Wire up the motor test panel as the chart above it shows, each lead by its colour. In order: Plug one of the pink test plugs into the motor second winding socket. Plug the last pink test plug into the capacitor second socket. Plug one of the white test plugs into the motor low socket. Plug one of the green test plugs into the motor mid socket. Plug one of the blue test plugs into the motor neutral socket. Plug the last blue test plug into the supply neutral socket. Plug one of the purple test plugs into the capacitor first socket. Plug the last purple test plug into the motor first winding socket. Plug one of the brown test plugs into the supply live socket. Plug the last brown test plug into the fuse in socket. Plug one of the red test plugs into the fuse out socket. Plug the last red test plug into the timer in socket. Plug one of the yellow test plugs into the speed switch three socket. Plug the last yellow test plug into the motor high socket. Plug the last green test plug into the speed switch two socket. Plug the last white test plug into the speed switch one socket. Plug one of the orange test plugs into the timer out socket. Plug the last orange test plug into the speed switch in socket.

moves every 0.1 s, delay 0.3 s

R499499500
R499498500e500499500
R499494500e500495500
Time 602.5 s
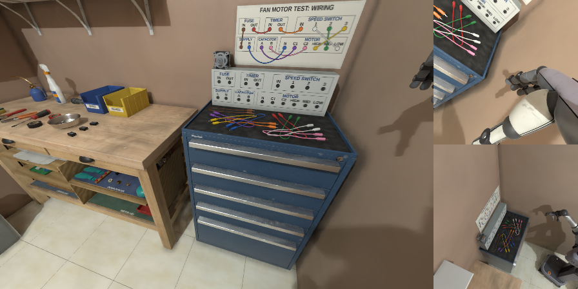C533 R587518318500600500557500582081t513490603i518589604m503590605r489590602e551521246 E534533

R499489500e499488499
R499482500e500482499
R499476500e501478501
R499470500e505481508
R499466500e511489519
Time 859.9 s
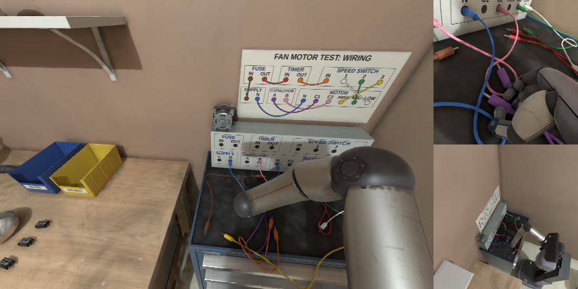C538 R543642344496586550600500509006t515526590i515553591m506537562r492534555e555546290 E506538

hold
Rt500504501i500496501
Rt500505500
Ri501495500
Rt500499499i500498499
Rt500504497i501494496m500500499r500500499
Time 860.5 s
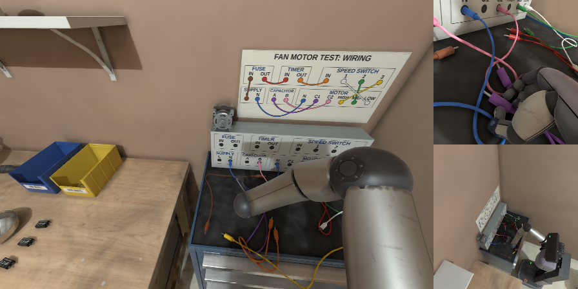C538 R543642344496586550600500509005t515527590i515552592m506537562r492534555e555546291 E506538

Rt501510495i502489494m500500497r500500497
Rt502514493i503487492
R499497499m500500497
R499493499m500500497r500500498
R499488499r500500498
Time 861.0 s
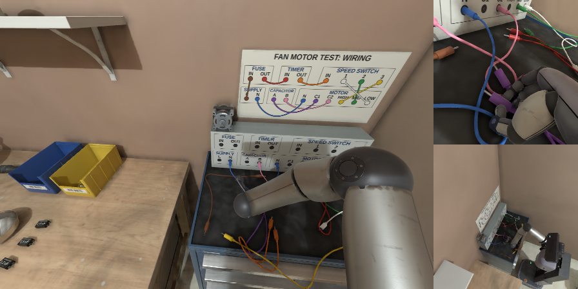C538 R543642344496586550600500509001t515529590i516549591m506537561r492534554e555546290 E506538

R499484500m500500497r500500498
R499480500r500500498
R499479499
R499484499m500500498r500500498
hold
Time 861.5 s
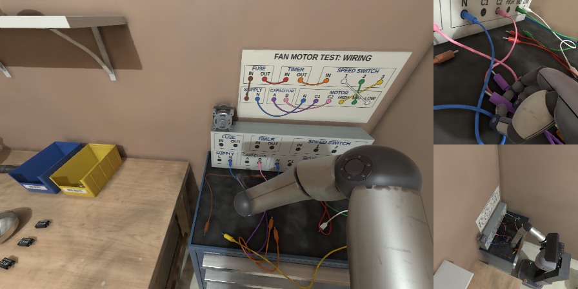C538 R543638344496586550600500509000t515530590i515549591m506537556r492534551e556543288 E506538

hold
Rm500501498r500501499
hold
hold
R500495487499504506500
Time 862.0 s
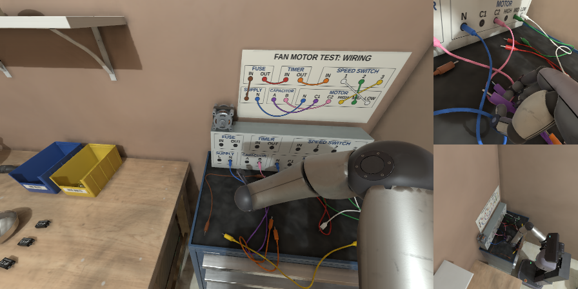C538 R543634344496586550600500509000t515530590i515549591m506537554r492534548e557541287 E506538

R500490477499507513500r500501499
R497477475499509519500
R494465485500509521500e536484471
R486462509501508520500e526491480
R481468533501507519500
R478485552501505516500
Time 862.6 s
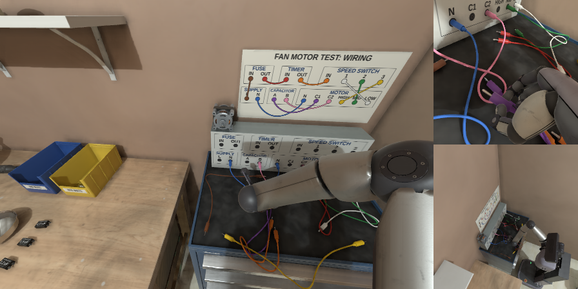C538 R543631338489586550599511503001t515530590i515549591m506538552r492536547e562538282 E506538

R479503561501504515500
R484518560501503512500
R489526555502503511500
R494527545502503508500
R496523535502503506500
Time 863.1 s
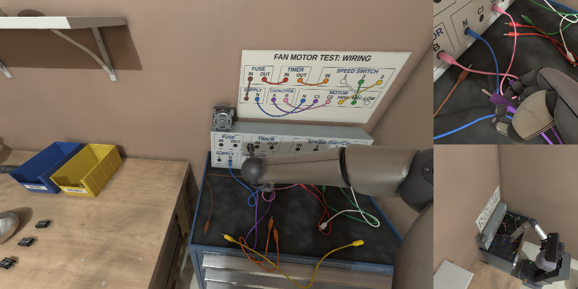C538 R536621351472580553593537493001t515530590i515549591m506538552r492536547e567539281 E506538

R498515521
hold
R499502502
R499500500501500500500
hold
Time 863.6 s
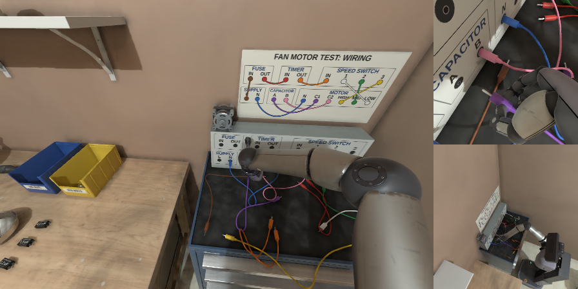C538 R533631370465575556587548490001t515530590i515549591m506538552r492536547e562553291 E506538

hold
hold
R498502503501501500500
R497504507502503500500
R496506510503504499500
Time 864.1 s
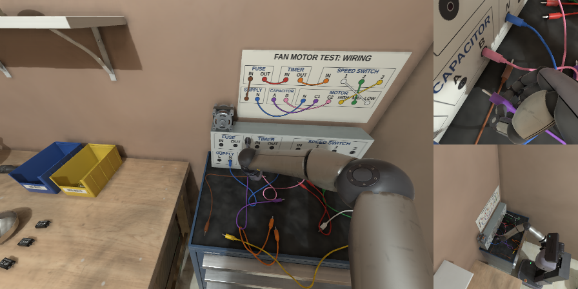C538 R533631371465575556587548490001t515530590i515549591m506538552r492536547e562553291 E506538

R496506512504505499500
R498504512
R499502511
R500499509
R500499506
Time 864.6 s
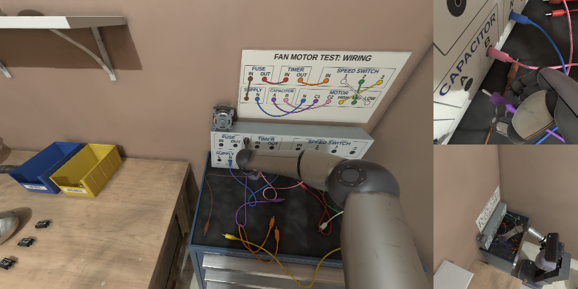C538 R532633374467573560587548488001t515530590i515549591m506538552r492536547e559556293 E506538

R499499504
R499499503
R499498502
hold
R500497502
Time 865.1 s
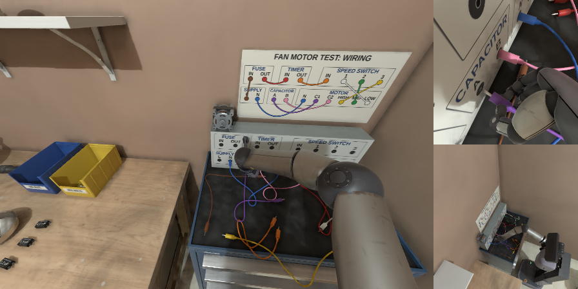C538 R532634378469573561587548488001t515530590i515549591m506538552r492536547e556559295 E506538

R500497502
R500497503
hold
hold
hold
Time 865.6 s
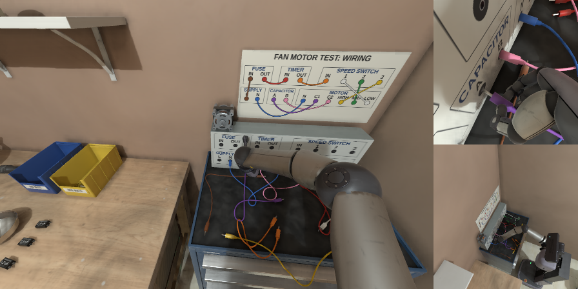C538 R532634379469573561587548487001t515530589i515549591m506538552r492536547e556559295 E506538

R499499500
R499500497
R499500495
R499500492
R499499493
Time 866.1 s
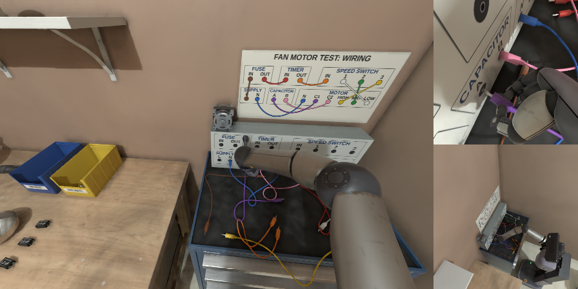C538 R532633379469572561587548487001t515530589i515549591m506538552r492536547e556558295 E506538

hold
hold
hold
R500502499499499500500
R501504500498498499500
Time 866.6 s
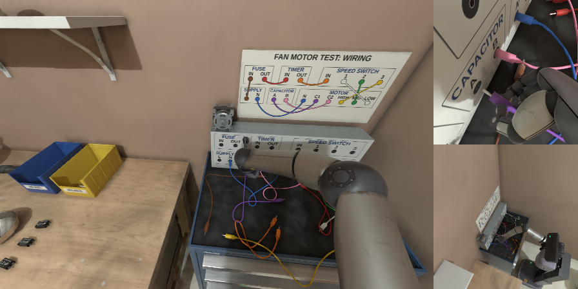C538 R532633376469572561587548488001t515530590i515549591m506538552r492536547e557557294 E506538

R501504500
R500502502
R499500502
R499499503
R499499503
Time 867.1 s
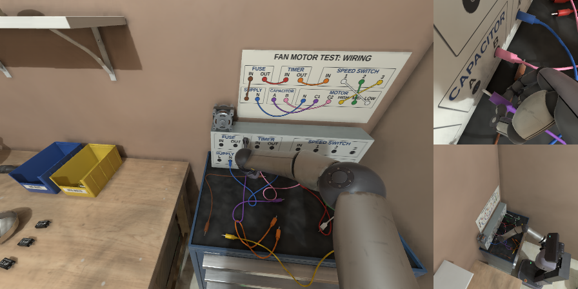C538 R533635377468574560587547488001t515530590i515549591m506538552r492536547e557558294 E506538

hold
R499499501
R500497501
hold
R499496501
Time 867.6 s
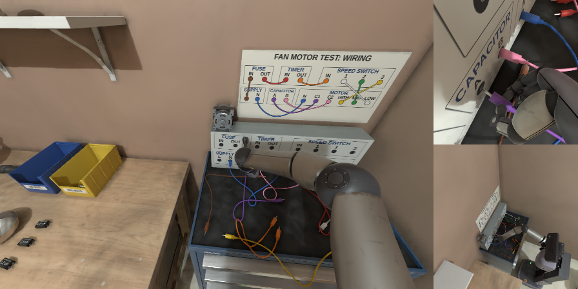C538 R533635378468574559587547488001t515530590i515549591m506538552r492536547e557559295 E506538

R499496501
R499496501
R499496502
R499496502
hold
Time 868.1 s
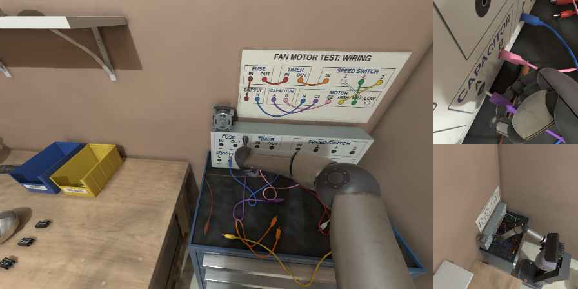C538 R533634378468574559587547488001t515530590i515549591m506538552r492536547e556559295 E506538

R499498503
hold
hold
hold
R500500500
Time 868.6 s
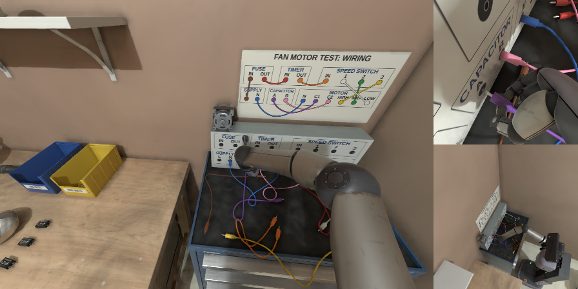C538 R533634379468574559587547488001t514530589i515549591m506538552r492536547e556559295 E506538

R500501497
R499501494
R499501492
hold
hold
hold
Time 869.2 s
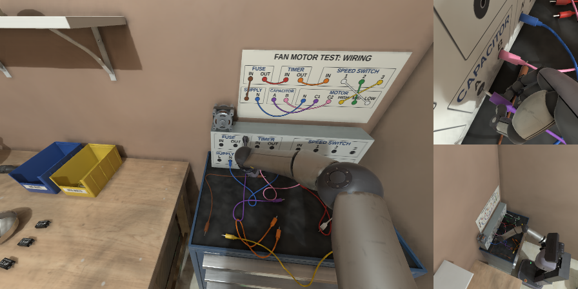C538 R533634377468574559587547488001t515530590i515549591m506538552r492536547e557559295 E506538

hold
R499497499500498500500
R499496498500497500500
R499496499
R499497500
R500498502
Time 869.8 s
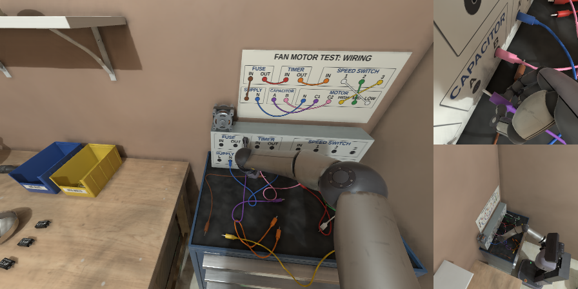C538 R533634376467574559588547490001t515530590i515549591m506538552r492536547e558557294 E506538

R500499503
R500499503
R499499502
R499498501
R499497501
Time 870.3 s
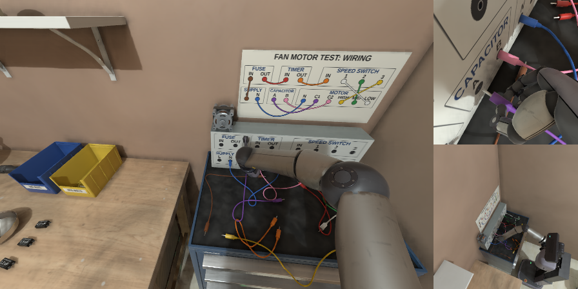C538 R533633377466574558588547490001t515530590i515549591m506538552r492536547e558558294 E506538

hold
R499496500
hold
R498496500
R498496500
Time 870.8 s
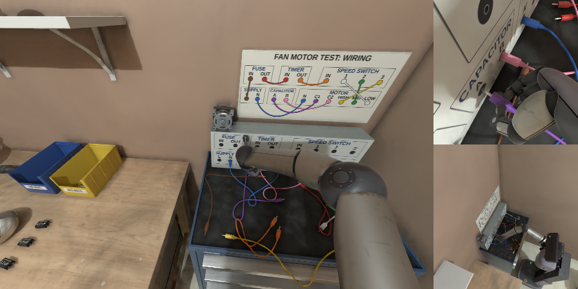C538 R533633378467574559588547490001t515530590i515549591m506538552r492536547e558558294 E506538

hold
R499497501
hold
R499499501
hold
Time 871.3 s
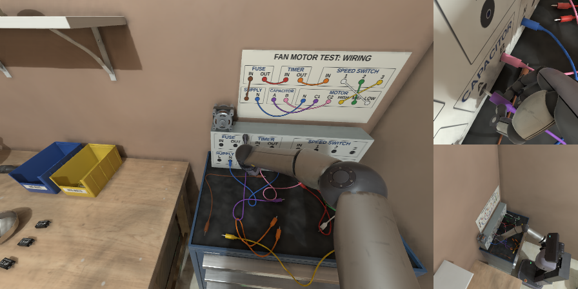C538 R532632378467574558588547490001t515530590i515549591m506538552r492536547e557558294 E506538

hold
R499499501
R499500500
R499501497
R499501494
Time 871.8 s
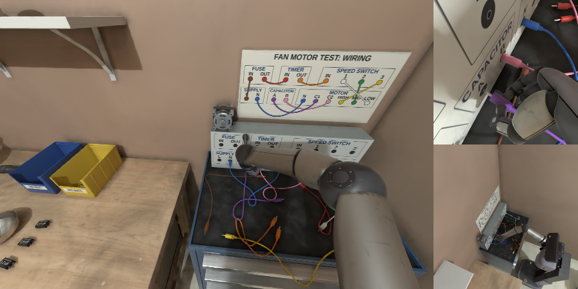C538 R533632378467574558588547490001t515530590i515549591m506538552r492536547e557558295 E506538

R499501491
R499500492
hold
R499499497
hold
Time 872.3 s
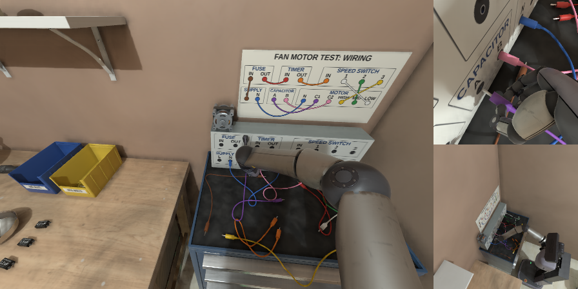C538 R532632376466574559588547491001t515530590i515549591m506538552r492536547e558557294 E506538

hold
R500506500500501500500
R501511501
R501511502
R500506504500501500500
R500501504
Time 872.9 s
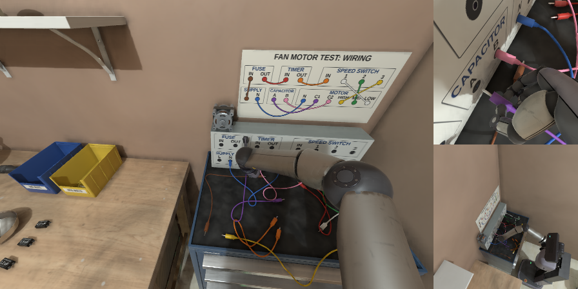C538 R533634376467574559588547490001t515530590i515549591m506538552r492536547e558558294 E506538

R499500504
R499499503
R499499502
R499498501
R499497501
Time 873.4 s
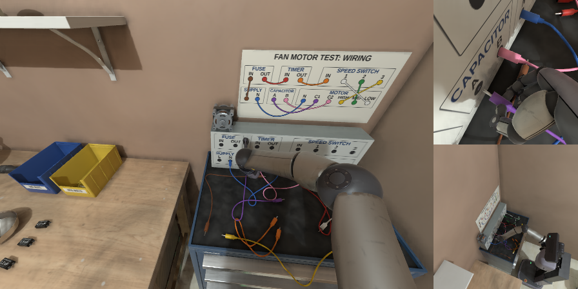C538 R533636378467574559587547489001t515530590i515549591m506538552r492536547e557559295 E506538

R499497501
R499496502
hold
R499495502
R499495502
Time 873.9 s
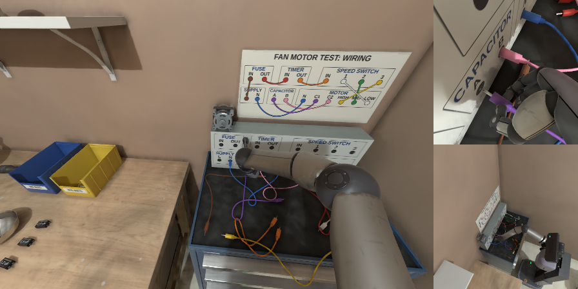C538 R533636378467574559587547489001t515530590i515549591m506538552r492536547e557560295 E506538

hold
R499497503
hold
hold
R500499503
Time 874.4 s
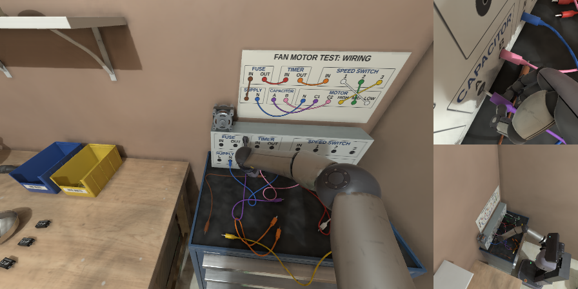C538 R533635379467574559587547489001t514530589i515549591m506538552r492536547e557560295 E506538

hold
hold
hold
R499499500
R499500498
R499501495
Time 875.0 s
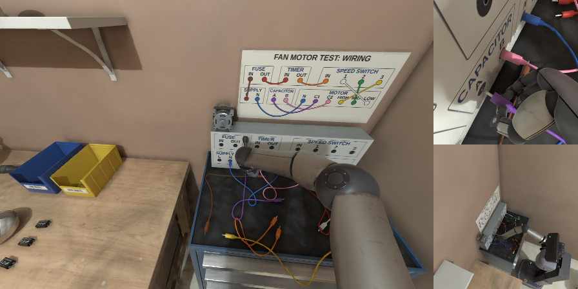C538 R533635379467574559587547489001t514530589i515549591m506538552r492536547e557560296 E506538

R499501493
R499500493
hold
hold
hold
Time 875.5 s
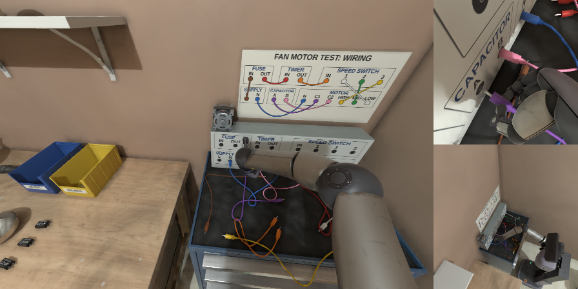C538 R533635377467574559587547489001t515530590i515549591m506538552r492536547e557559295 E506538

hold
hold
R499497499501501499500
R498496499502501499500
R498497500
R499498501
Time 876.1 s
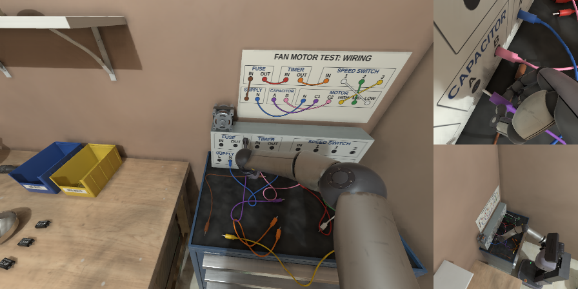C538 R533635376468574559587547489001t515530590i515549591m506538552r492536547e558558294 E506538

R499498503
R500499504
R499499503
R499499502
R499498501
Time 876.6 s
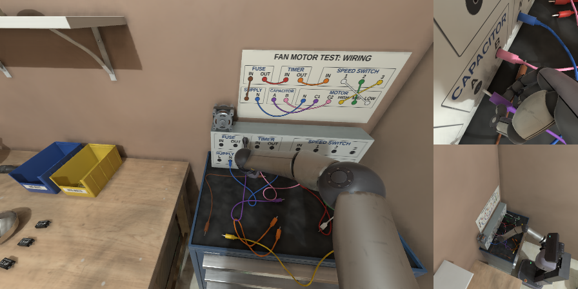C538 R533634377468573560588547489001t515530590i515549591m506538552r492536547e557558295 E506538

R499497500
hold
R499497501
R499497501
R499496501
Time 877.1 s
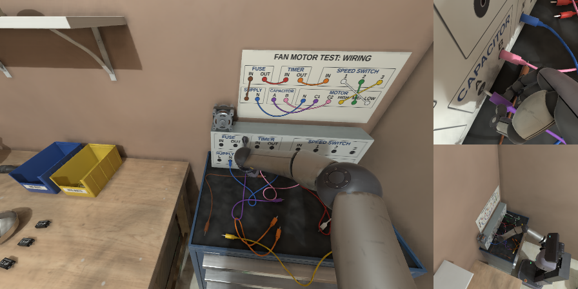C538 R533634378468573560588547489001t515530590i515549591m506538552r492536547e557559295 E506538

R499496501
R499496502
hold
R499499501
hold
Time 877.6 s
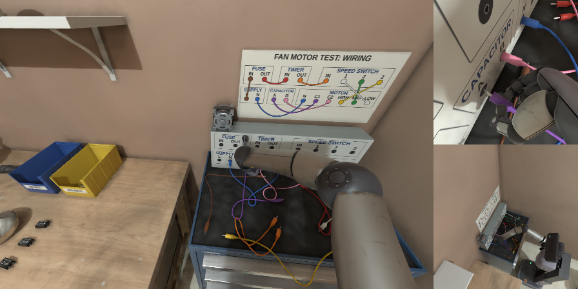C538 R533633379468573560588547489001t515530590i515549591m506538552r492536547e557558295 E506538

hold
hold
hold
hold
hold
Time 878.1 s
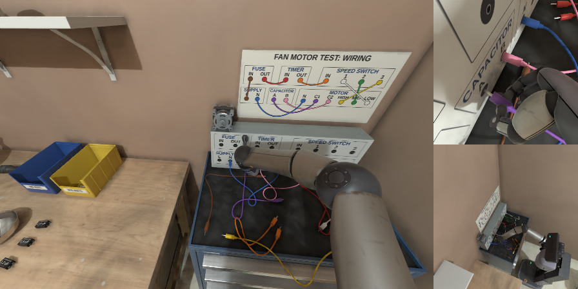C538 R532633379468573560588547489001t515530590i515549591m506538552r492536547e556559295 E506538

hold
hold
R502496500
R503494499
R504494499
R502496500
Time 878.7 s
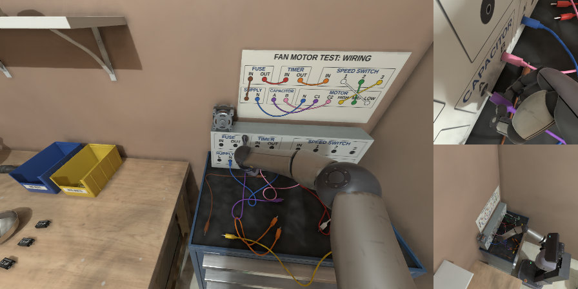C538 R532633379468573560588547489001t515530590i515549591m506538552r492536547e556559295 E506538

hold
R500498502501501499500
R500498502502501496500
R499498503502502492500
R499498504503502488500
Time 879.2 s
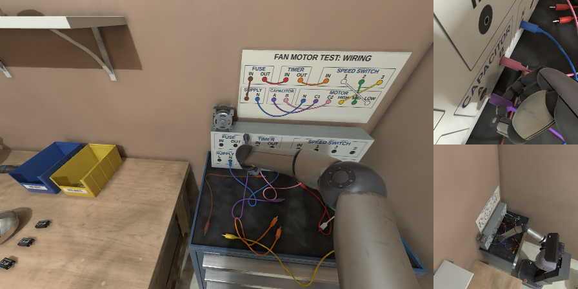C538 R534632379469573561588547489001t514530590i515549591m506538552r492536547e557558295 E506538

R499498504503502485500
R499498504503501484500
R499498504503501483500
R498498503503501482500
R498497503503501481500
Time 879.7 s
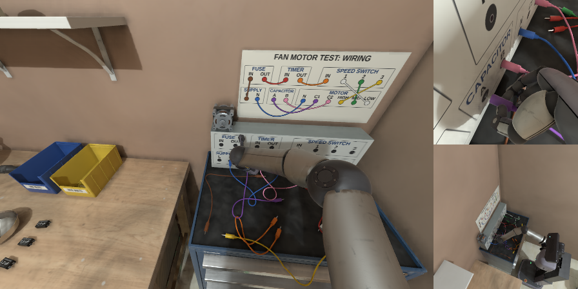C538 R534631380480575563593535488001t514530590i515549591m506538552r492536547e552558296 E506538

R498498503501500482500
R499498504499500484500
R499498503498500489500
hold
hold
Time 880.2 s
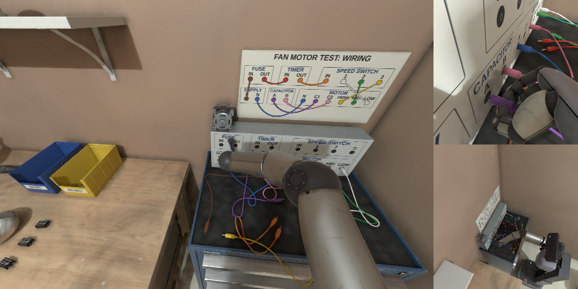C538 R534632381501576564599509488001t514530590i515550591m506538552r492536547e541561298 E506538

hold
R500499504501500504500t503514492i503485491
R500499506502500510500t503516491i504483490
R500499507502500515500t503516490
R500498507502499519500i504483489
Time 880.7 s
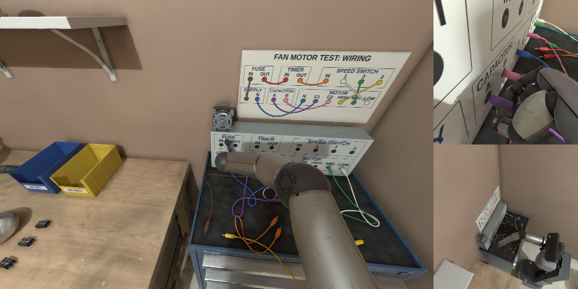C538 R535631381505577563599504487001t514530590i515550591m506538552r492536547e539562298 E506538

R500498507502499520500
R500498507503500521500
R500498508503500521500
R500498508503500519500
R500498508501499507500
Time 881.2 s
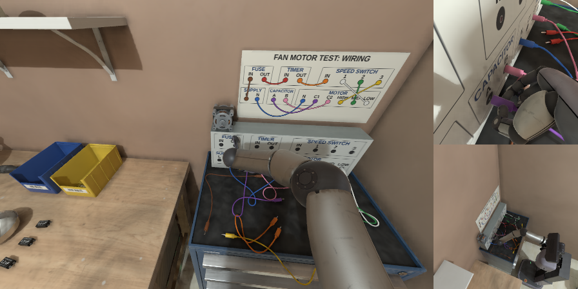C538 R534631382486574565595529488001t512531589i515550592m506538552r492536547e548559298 E506538

R499499506499499493500
R498499505499499483500
R498499505498500478500
R498499506498500477500
R499499506498500477500
